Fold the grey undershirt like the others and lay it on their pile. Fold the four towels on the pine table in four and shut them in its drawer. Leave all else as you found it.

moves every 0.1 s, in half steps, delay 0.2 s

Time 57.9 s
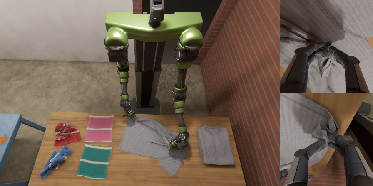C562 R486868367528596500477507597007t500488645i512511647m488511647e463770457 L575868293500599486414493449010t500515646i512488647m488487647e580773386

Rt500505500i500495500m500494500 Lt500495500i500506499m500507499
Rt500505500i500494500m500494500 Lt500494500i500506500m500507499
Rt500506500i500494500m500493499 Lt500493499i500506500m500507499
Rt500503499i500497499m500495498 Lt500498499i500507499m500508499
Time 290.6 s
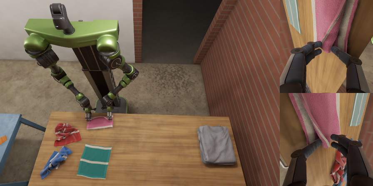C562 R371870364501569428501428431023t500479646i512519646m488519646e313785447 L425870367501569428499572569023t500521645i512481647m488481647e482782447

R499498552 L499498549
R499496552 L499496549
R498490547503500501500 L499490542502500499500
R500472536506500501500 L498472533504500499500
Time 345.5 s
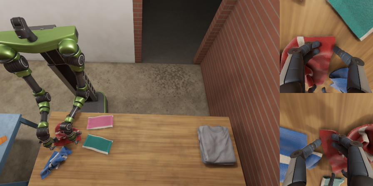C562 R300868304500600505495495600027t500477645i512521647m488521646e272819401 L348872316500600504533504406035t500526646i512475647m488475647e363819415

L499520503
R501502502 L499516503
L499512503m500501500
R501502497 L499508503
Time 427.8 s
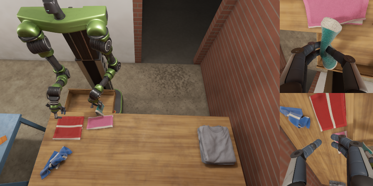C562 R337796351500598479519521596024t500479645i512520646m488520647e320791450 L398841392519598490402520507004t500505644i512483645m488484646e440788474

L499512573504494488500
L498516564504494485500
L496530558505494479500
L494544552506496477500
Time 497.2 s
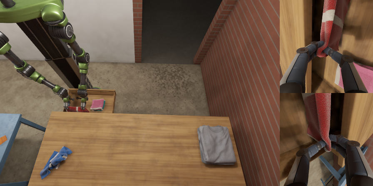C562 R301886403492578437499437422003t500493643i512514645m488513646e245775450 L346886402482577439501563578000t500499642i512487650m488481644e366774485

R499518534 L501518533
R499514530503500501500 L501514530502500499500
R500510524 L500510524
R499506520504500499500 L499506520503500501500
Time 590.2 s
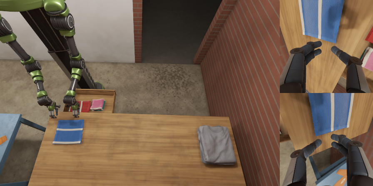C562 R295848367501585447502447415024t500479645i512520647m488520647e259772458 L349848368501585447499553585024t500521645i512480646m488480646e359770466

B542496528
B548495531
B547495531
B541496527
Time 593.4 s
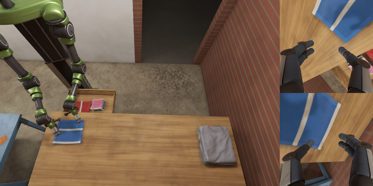C562 R314841327525588459551453428065t500458645i512540647m488540647e271770414 L356841356521588457449547572065t500542645i512460646m488459646e364772453

R503476472506466513500 L453476510505468514500
R505474472506464513500 L453476505505468514500
R506474474506466513500 L452474504506466515500
R509474474506466513500 L452474501504466517500
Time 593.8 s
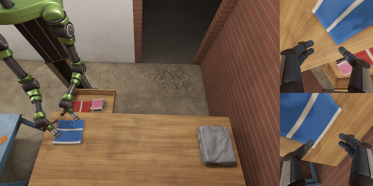C562 R315837322527591468567458439065t500458645i512540647m488540647e274768407 L348837359523590464433542561065t500542645i512460646m488459646e363772453

R510474476506466513500 L454474500504466517500
R511474478507466514500 L457476500506468515500
R513474479506466515500 L460476498506466515500
R515476480507466517500 L462476497504466517500
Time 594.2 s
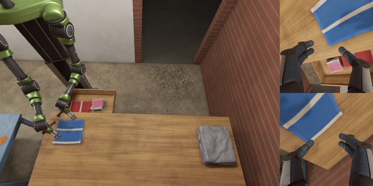C562 R316833317526594477581466453065t500458645i512540647m488540647e277764400 L340833359521593470418533547065t500542645i512460646m488459646e362772452

R518476483505466518500 L462476494505466518500
R517476486505466518500 L462478494503468519500
R518476488506468520500 L464478493505468521500
R518476488505468521500 L466478492503468522500
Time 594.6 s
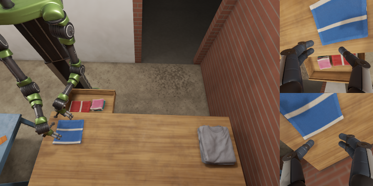C562 R319829314520597486592476470065t500458645i512540647m488540647e282760393 L333829358517596477408524530065t500542645i512460646m488459646e361772450

R517478489505470521500 L470478491502470521500
R516480492502472521500 L473480492502472521500
R514482493501476519500 L477484491501476519500
R514484495501480516500 L480486492500480517500
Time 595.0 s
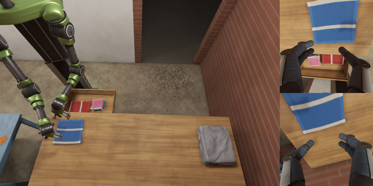C562 R321826311510599492598489487065t500458645i512540647m488540647e288755388 L327826356509598482402512513065t500542645i512460646m488459646e361771448

R511488498499484513500 L484488494499484513500
R509490499500486510500 L487490495500486510500
R504494499
L496496501
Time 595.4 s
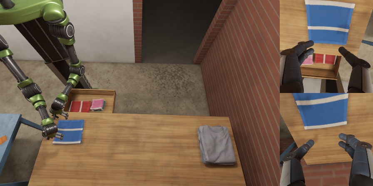C562 R324823310502600493600498499065t500458645i512540647m488540647e293751385 L324823355502599483400502501065t500542645i512460646m488459646e361771448

hold
L499498503498500501500
hold
hold
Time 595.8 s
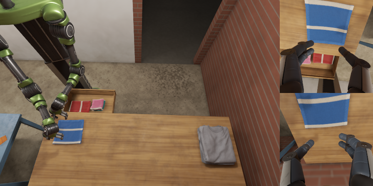C562 R324823310500600493600500502065t500458645i512540647m488540647e294750385 L323823354501599483400500498065t500542645i512460646m488459646e361771448

hold
hold
R498498504
hold
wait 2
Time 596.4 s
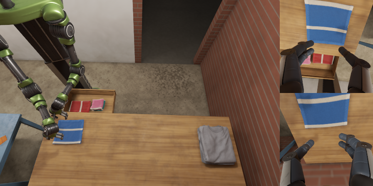C562 R324823310500600493600500501065t500458645i512540647m488540647e294750385 L323823354500598482400500498065t500542645i512460646m488459646e361771449

hold
R499504503e502502496 L498506501e499506496
R498516501e502514496 L498518501e499518496
R498532501e502530496 L499532503e499534496
R498546501e502542496 L499546503e499546496
R499558503e504546495 L499560503e499552496
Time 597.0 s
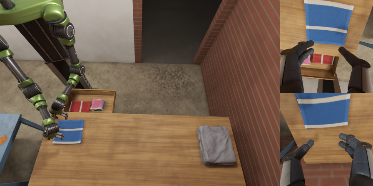C562 R324825310500600493600500501065t500458645i512540647m488540647e294752385 L323825354500598482400500498065t500542645i512460646m488459646e361772449

R499560503e504546495 L499562503e499552496
R499558503e504546495 L498558501e499550496
R499552503e504546495 L500552500e499550496
R499548503e502548496 L499548503e499550496
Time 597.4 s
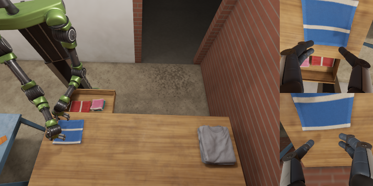C562 R324835310500600493600500501065t500458645i512540647m488540647e294759385 L323835354500598483400500498065t500542645i512460646m488459646e361780449

R499548503e502548496 L499548503e499550496
R499548503e502548496 L499548503e499550496
R499550503e502546496 L501550502e499550496
R498546501e502546496 L501548502e499550496
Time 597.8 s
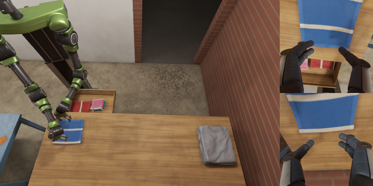C562 R324843310500600493600500501065t500458645i512540647m488540647e294768385 L323843354500598483400500498065t500542645i512460646m488459646e361789449

R498548501e502546496 L501548502e499550496
R498546501e502548496 L499546503e499550496
R499548503e502548496 L498548501e499550496
R499546503e502548496 L498548501e499550496
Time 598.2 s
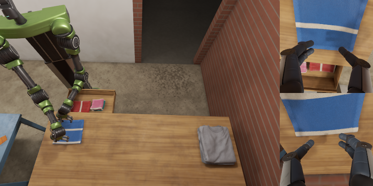C562 R324852310500600493600500501065t500458645i512540647m488540647e294776385 L323852354500598483400500498065t500542645i512460646m488459646e361798449

R499544503e502548496 L498546501e499550496
R499536503e502550499 L499536503e499550496
R499522503e502536499 L499522503e499536496
hold
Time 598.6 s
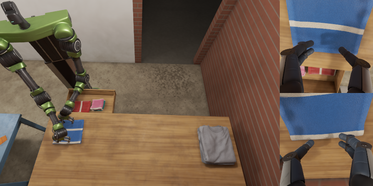C562 R324860310500600493600500501065t500458645i512540647m488540647e294785385 L323860354500598483400500498065t500542645i512460646m488459646e361806449

hold
hold
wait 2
R498502501 L501504502
R499518503 L499518503
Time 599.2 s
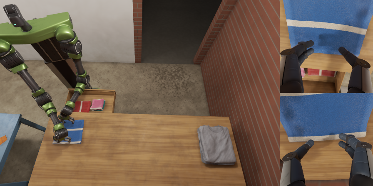C562 R324862310500600493600500501065t500458645i512540647m488540647e294790385 L323862354500598482400500498065t500542645i512460646m488459646e361811449

R499534503 L498534504
R499546506 L498546504
R498548504 L498550504
R499546506 L498550504500500500500
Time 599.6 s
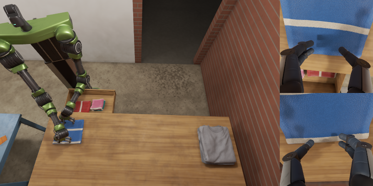C562 R324866310500600493600500501065t500458645i512540647m488540647e294790385 L323866355500598483400500498065t500542645i512460646m488459646e361811449

R499540506 L498546504
R501528504 L498532504
R498516504500498500500 L499520503
R498510504i500502500 L501514504
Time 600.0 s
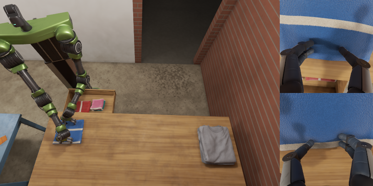C562 R324873311500600493600500501065t500458645i512540647m488540647e296787382 L323873355500598483400500498065t500541645i512459646m488458646e361811449

R496508505 L501508504t500501500
R496506505 Lm500501502
Ri500503501 Lt500502500
R496504505 L501506504m500502502
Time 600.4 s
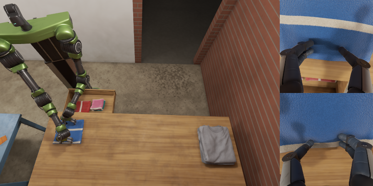C562 R324873311501600493600499502066t500457645i512540646m488541647e296786382 L323873355501598482400501498066t500541645i512459646m488458645e361810448

Rt500501500 Lt500502501
Ri500503501
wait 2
Rt500505500i500496500m500495500 Lt500496500i500505500m500506501
Ri500495500 L501506504m500505500
Rt500505500 Lt500495499i500505500
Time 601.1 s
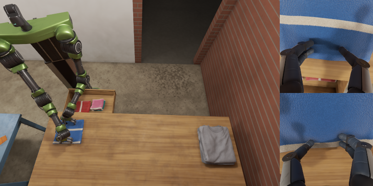C562 R324873311501600493600499502066t500458645i512540647m488541647e296787382 L323873355501598482400501498066t500542646i512459646m488459647e361811448

R498504504t500505500i500495500m500495500 Lt500495500i500505500m500505500
Rt500505500i500495500m500495500 Lt500495500i500505500m500505500
Rt500505500i500495500m500495500 Lt500495500i500505500
Rt500505500i500495500m500495500 L498504504t500495500i500505500
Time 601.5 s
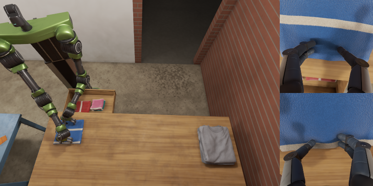C562 R324873311501600493600499502058t500463645i512537647m488538647e296787382 L323873355501598482400501498058t500537646i512464647m488460646e361811448

Rt500505500i500495500m500495500 Lt500495500i500505500
Rt500505500i500495500m500495500 Lt500495500i500505500m500505501
Rt500505500i500495500m500495500 L499506503t500495500i500505500
R496506505t500505500i500495500m500495500 Lt500495500i500505500m500500501
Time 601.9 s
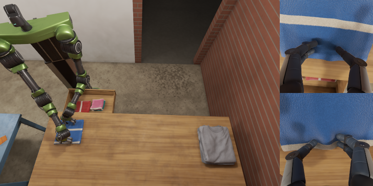C562 R324873311501600493600499502050t500467645i512534646m488535647e296787382 L323873355501598482400501498050t500532646i512470647m488461646e361811449

Rt500505500i500495500m500495500 Lt500495500i500505500
Rt500505500i500495500m500495500 Lt500495500i500505500
Rt500505500i500495500m500495500 Lt500495500i500505500
R495504503t500505500i500495500m500495500 Lt500494500i500505500
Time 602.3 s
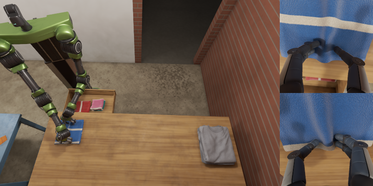C562 R324873311501600493600499502042t500472645i512531646m488531647e296787382 L323873355501598482400501498043t500527646i512475647m488461647e361811449

Rt500505500i500495500m500495500 L501504504t500494500i500506500
Rt500505500i500495500m500495500 Lt500494500i500506500
R498506504t500505500i500495500m500495500 L501506504t500494500i500506500
Rt500505500i500495500m500495500 Lt500494500i500506500
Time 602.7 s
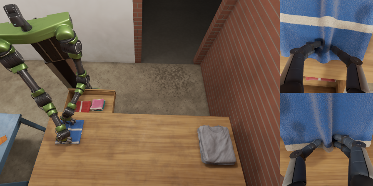C562 R324873311501600493600499502032t500477645i512527646m488527647e296787382 L323873355501598482400501498035t500521646i512479647m488461647e361811449

R498504504t500505500i500495500m500495500 Lt500494500i500507500
Rt500505500m500495500 Lt500494500i500507499
Rt500505500i500496500m500495500 Lt500494500i500508499
Rt500505500i500496500m500495500 Lt500493499i500508499
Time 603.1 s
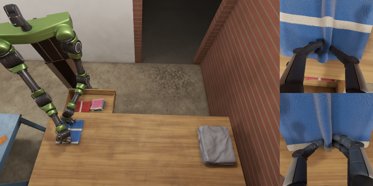C562 R324873311501600493600499502023t500482645i512522646m488522647e296787382 L323873355501598482400500498026t500515646i512483648m488461647e361811449

Rt500505500i500496500m500495500 Lt500493499i500508499
Rt500505500i500496500m500495500 Lt500493499i500503498
Rt500506500i500496500m500495500 Lt500494499i500503498
Rt500506500i500495500m500494500 Lt500498499i500506498m500501500
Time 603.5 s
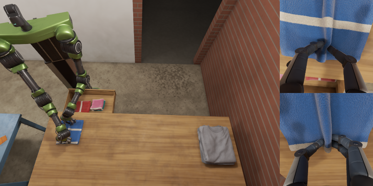C562 R324873311501600493600500502015t500487646i512519646m488519647e296787382 L323873355501598482400500498020t500510646i512486649m488461647e361811449

Rt500501499 Lt500489494i500515495m500509499
Ri500495500m500493499 Lt500480488i500523491m500518497
Ri500494500m500493499 Lt500474484i500527488m500523496
R495504503m500498499 L499506503m500518496
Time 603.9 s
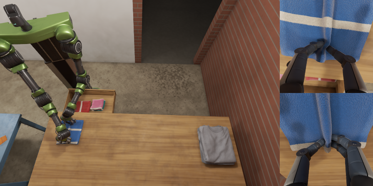C562 R324873311501600493600500502012t500488646i512518647m488516648e296787382 L323873355501598482400501498014t500507645i512486648m488464646e361811449

Ri500494499 Lt500477486i500527487
Ri500497499m500497499 Lm500510497
Rt500512495i500490496m500488496
Rt500522488i500482492m500481492 L499506503
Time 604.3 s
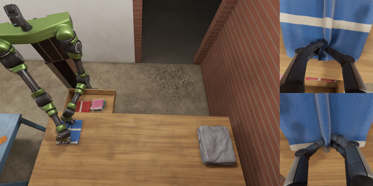C562 R324873311501600493600499502011t500487646i512515647m488515647e296787382 L323873355501598482400500498005t500503643i512487647m488476644e361811449

Rt500527485i500478490m500477490
hold
R497504502t500524486
Rm500480491
hold
R497504502
hold
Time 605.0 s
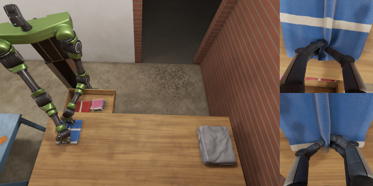C562 R324873311501600493600500502005t500490644i512512646m488512646e296787382 L323873355501598482400500498005t500503643i512487647m488476644e361811449

hold
hold
R497506502
R497504502
hold
Li500527488
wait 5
R497498502e504486495 L499498503e501492497
R497484502e504474495 L499486503e501480497
R497468502e504456495 L499470503m500509498e501462497
R497448502e501448497 L499450503e501450497
R498434504e500444500 L499434506t500477486i500528488m500508498e500444500
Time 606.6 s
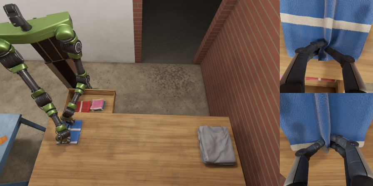C562 R324872311500600493600500502005t500490644i512512645m488512646e296786382 L323873355501598482400500498004t500503643i512487647m488477644e361810449

R498428504e498444501 L499430506e499442498
R499430503e502442499 L501434504m500508498e501442497
R498436501e504440495 L499440503t500476486i500529487e499444496
R500444500e504438492 L500444500m500509498e499444496
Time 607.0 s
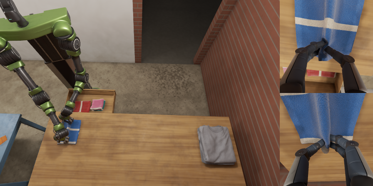C562 R323863311500600493600500502004t500490644i512512645m488511646e295778383 L323863355500598483400500498003t500503644i512487648m488478644e361801449

R500446500e504438492 L498446501t500476485m500509497e499446496
R498444501e504440495 L499446503t500475485i500530486e499446496
R499442503e502440496 L499444503m500510497e501446497
R498444504e504440495 L501446504e501444497
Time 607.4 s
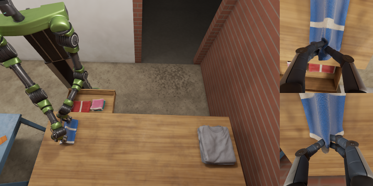C562 R324853311500600493600500502004t500490644i512512645m488511646e295768383 L323853355500598483400500498003t500503644i512487648m488478645e361791449

R499444503e504438495 L499444503t500475484e499444496
R499446503e504438492 L499448503i500531486e499444496
R498452501e507434488 L499454503e499444496
R498468501e508444487 L499470503e499456496
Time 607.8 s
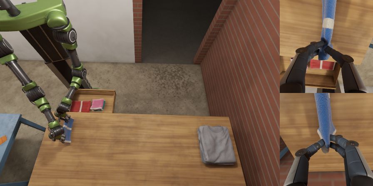C562 R324844311500600493600500502004t500490644i512512645m488511646e295759383 L323844355500598483400500498003t500502644i512487649m488478645e361782449

L499484503
R499494503
hold
hold
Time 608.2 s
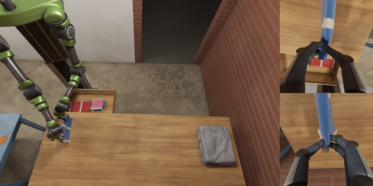C562 R324838311500600493600500502004t500490644i512512645m488511646e296750382 L323838355500598483400500498003t500503644i512487649m488478645e361774449

hold
hold
hold
hold
